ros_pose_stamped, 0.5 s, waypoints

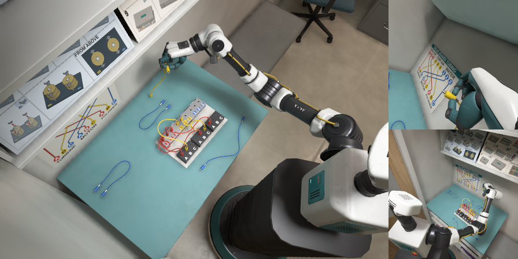R 642 -383 355, 45 29 -85, 76 38 53, 2, tips 18 34 106, 18 57 108, 6 45 63, -10 43 56, -22 42 51. Base. Camera 442 261 1272, 4 -41 -91, -98 -20 5
pose: {position: {x: 0.6424, y: -0.3826, z: 0.3550}, orientation: {x: 0.498, y: 0.821, z: 0.249, w: 0.124}}
gripper: {position: 0.0018}
thumb: {thumb_x: 0.0180, thumb_y: 0.0343, thumb_z: 0.1062}
index: {index_x: 0.0184, index_y: 0.0570, index_z: 0.1081}
middle: {middle_x: 0.0064, middle_y: 0.0453, middle_z: 0.0625}
ring: {ring_x: -0.0098, ring_y: 0.0430, ring_z: 0.0563}
little: {little_x: -0.0217, little_y: 0.0417, little_z: 0.0510}
base: {forward: 0.0000, left: 0.0000, turn_left: 0.000}

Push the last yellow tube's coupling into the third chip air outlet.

pose: {position: {x: 0.6730, y: -0.2737, z: 0.3471}, orientation: {x: 0.242, y: 0.898, z: 0.336, w: 0.149}}
gripper: {position: 0.0000}
thumb: {thumb_x: 0.0186, thumb_y: 0.0412, thumb_z: 0.1031}
index: {index_x: 0.0195, index_y: 0.0501, index_z: 0.1042}
middle: {middle_x: 0.0064, middle_y: 0.0454, middle_z: 0.0624}
ring: {ring_x: -0.0100, ring_y: 0.0429, ring_z: 0.0569}
little: {little_x: -0.0213, little_y: 0.0417, little_z: 0.0509}
base: {forward: -0.0001, left: 0.0000, turn_left: 0.000}
